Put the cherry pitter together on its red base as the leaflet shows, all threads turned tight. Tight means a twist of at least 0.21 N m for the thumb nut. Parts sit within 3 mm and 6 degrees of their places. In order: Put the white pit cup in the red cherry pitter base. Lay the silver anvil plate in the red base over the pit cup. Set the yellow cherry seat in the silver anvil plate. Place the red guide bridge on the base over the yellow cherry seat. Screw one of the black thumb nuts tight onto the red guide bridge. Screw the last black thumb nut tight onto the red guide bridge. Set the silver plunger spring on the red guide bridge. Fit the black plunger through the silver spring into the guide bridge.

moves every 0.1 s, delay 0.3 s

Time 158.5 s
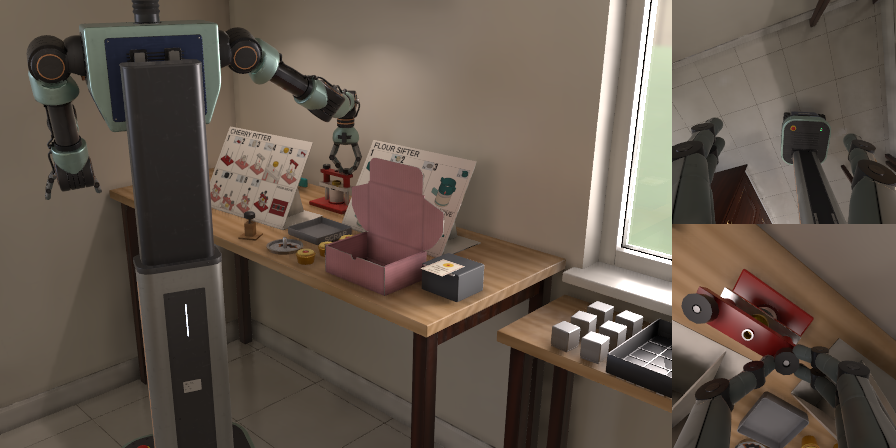C518 R509654871500600500596500473018t500483645i512518646m488517646e492582794 L296651804500600500593500537126t500575645i512426647m488426647e324617733

R500498499500554499500t500507497i500493497m500495498
R500498499500535500500t500502499i500497499m500498499
R500498499500514500500t500499500i500501500m500501500
Rt500498500i500502500m500502500
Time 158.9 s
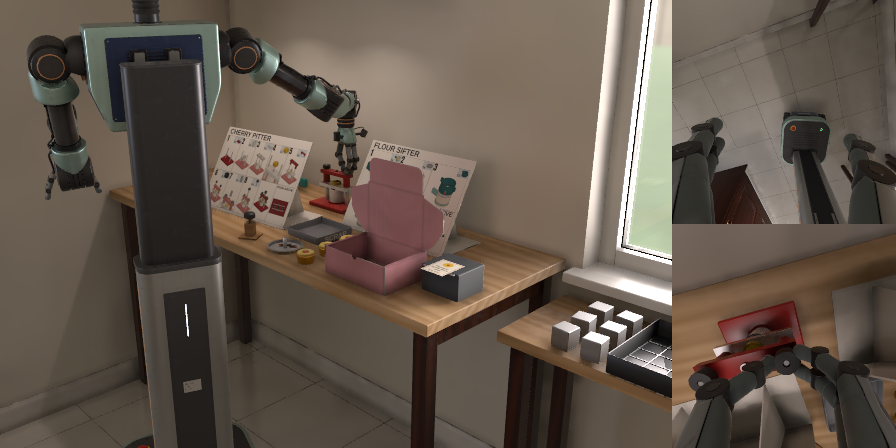C518 R509654872500600500543500410018t500483645i512518647m488517646e491582795 L296651804500600500593500537126t500575645i512426647m488426647e324617733

R499498498t500497500i500503500m500503500
R499498498t500496500i500504500m500504500
hold
R499498498501496500500t500497500
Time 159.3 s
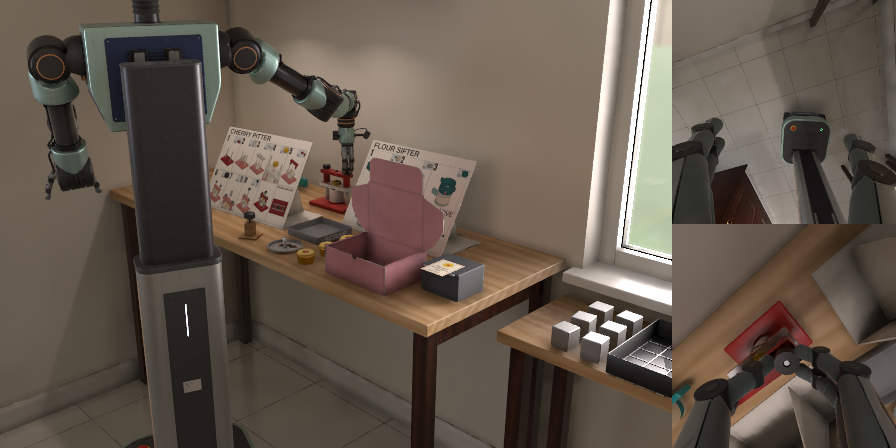C518 R509654872500600500512500401021t500481645i512520647m488519646e491582795 L296651804500600500593500537126t500575645i512426647m488426647e324617733

R499498498501476500500
R499498497500454500500
R499499497500443500500t500499500
R498499497500441500500
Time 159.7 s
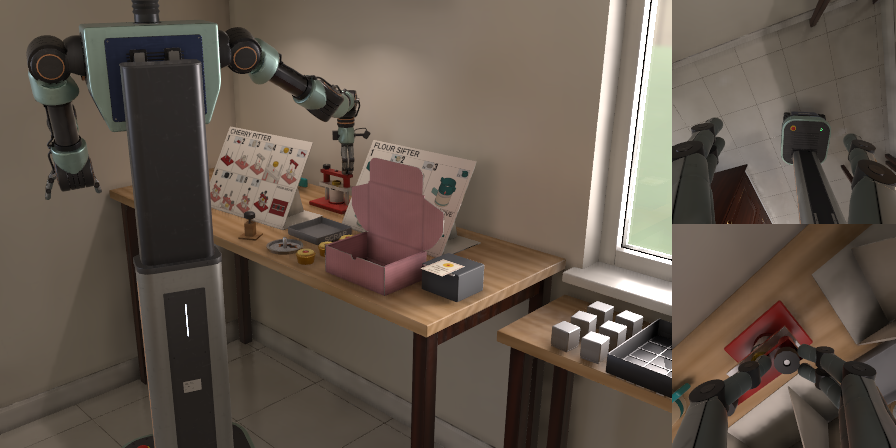C518 R509654872500600500515500401029t500477645i512523647m488523647e492582795 L296651804500600500593500537126t500575645i512426647m488426647e324617733

R499499497500441500500
R499498497500441500500
R500498497500441500500
R500498497501440500500
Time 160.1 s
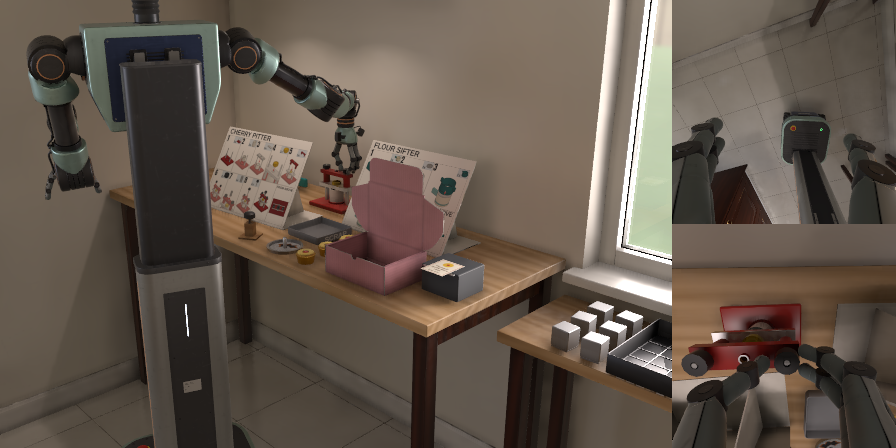C518 R509654872500600500578500437030t500476645i512524647m488523647e492582794 L296651804500600500593500537126t500575645i512426647m488426647e324617733

R500499497501441500500
R500498497500441500500
R500498497500440500500
R501498498500440500500
